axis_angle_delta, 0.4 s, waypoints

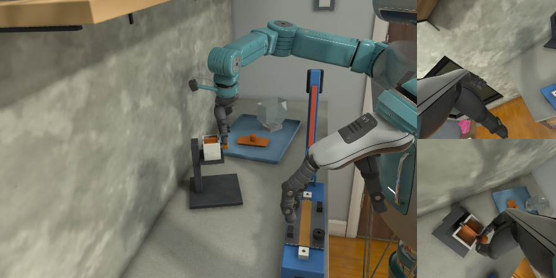R 552 -118 171, -4 45 -89, 4 -89 -45, 12, tips 16 28 124, 17 66 125, 6 45 62. L 407 375 316, 0 0 -100, -100 0 0, 96, tips 15 12 123, 21 -106 124, 4 -106 125. Base. Camera 543 755 619, 5 -89 -45, -100 -2 -7

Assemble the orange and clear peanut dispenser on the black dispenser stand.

right position: 0.0 0.0 -0.6; gripper: 0.0; thumb: 0.2 1.9 -0.6; index: 0.2 -1.9 -0.7; middle: 0.0 0.0 0.0
left position: 0.0 0.0 0.0
